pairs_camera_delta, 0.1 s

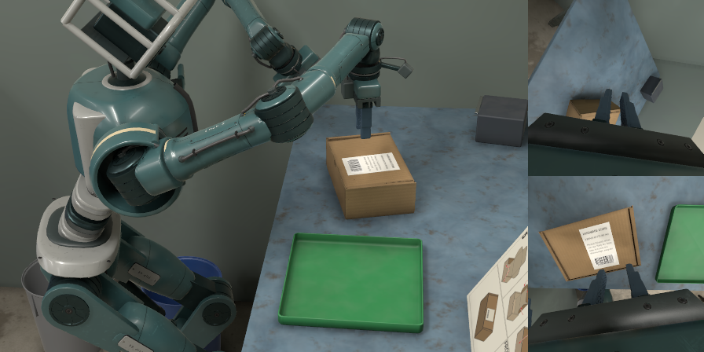R 208 -101 1847, 5 86 50, 11 50 -86, 36. L 140 -194 2072, 64 48 61, 70 -69 -19, 16. Base. Camera 1040, -4 -86 -51

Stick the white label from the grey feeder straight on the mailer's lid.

R: position x=+3 y=-8 z=-13 rotation rx=-0.2 ry=+0.0 rz=+0.0 | L: position x=+0 y=+0 z=+0 rotation rx=+0.1 ry=+0.1 rz=+0.0 | base forward=+0 left=+0 turn_left=+0.0
